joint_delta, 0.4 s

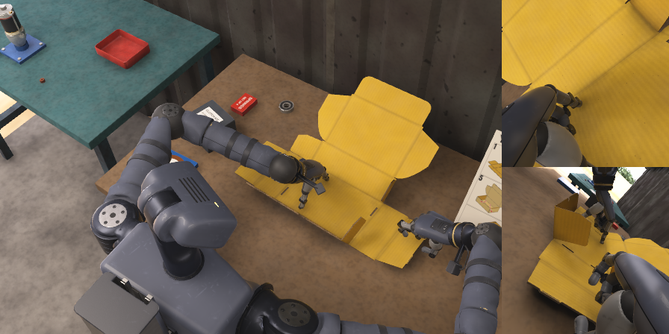R joints 66 62 -71 79 134 -71 -82, 527 -287 34, 2 31 -95, 8 95 31, 27, tips 16 18 106, 16 77 108, 6 44 74, -10 40 66, -22 39 59. L joints 91 24 -104 104 49 -70 87, 549 22 13, 0 -1 -100, -100 8 0, 71, tips 15 11 123, 16 -106 124, 7 -43 74, -9 -40 66, -21 -39 59. Torso joints 559. Base. Camera -310 -531 1370, 47 43 -77, 58 -81 -9

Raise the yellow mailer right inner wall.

R482477483491502532481502t500498501i500500500m500500500r500500499l500500500 L482496483503455501529485t509487503i500497498m500500500l500500500
